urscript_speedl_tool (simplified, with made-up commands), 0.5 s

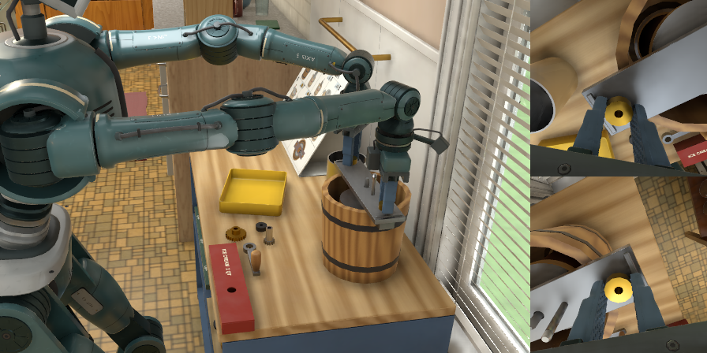R 239 576 999, 0 100 0, -1 0 -100, 26. L 197 577 1203, 0 100 0, -51 0 -86, 26. Base. Camera 786, 0 46 89, 100 -1 0

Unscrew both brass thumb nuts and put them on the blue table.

right: speedl(in_tool([-0.001, 0.001, 0.000, 0.01, 0.01, -0.01]), a=5)
right: rq_move(169)
left: speedl(in_tool([0.000, 0.000, 0.000, 0.00, 0.00, -0.01]), a=5)
left: rq_move(169)
set_base([0.000, 0.000, 0.000])
